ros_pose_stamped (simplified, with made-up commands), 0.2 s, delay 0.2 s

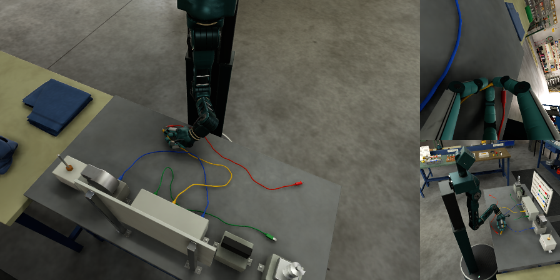R 277 -125 18, -25 -81 -53, -91 0 43, 11, tips 0 -13 152, 13 7 153, -11 7 152. Base. Camera 927 137 1032, -55 -5 -83, -17 98 5
pose: {position: {x: 0.2769, y: -0.1254, z: 0.0175}, orientation: {x: 0.685, y: -0.544, z: 0.178, w: 0.451}}
gripper: {position: 0.0107}
thumb: {thumb_x: 0.0000, thumb_y: -0.0131, thumb_z: 0.1520}
index: {index_x: 0.0127, index_y: 0.0073, index_z: 0.1527}
middle: {middle_x: -0.0113, middle_y: 0.0065, middle_z: 0.1523}
base: {forward: 0.0000, left: 0.0000, turn_left: 0.000}

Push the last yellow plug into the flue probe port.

pose: {position: {x: 0.2770, y: -0.1257, z: 0.0111}, orientation: {x: 0.686, y: -0.543, z: 0.177, w: 0.450}}
gripper: {position: 0.0003}
thumb: {thumb_x: 0.0000, thumb_y: -0.0077, thumb_z: 0.1524}
index: {index_x: 0.0051, index_y: 0.0029, index_z: 0.1524}
middle: {middle_x: -0.0048, middle_y: 0.0031, middle_z: 0.1527}
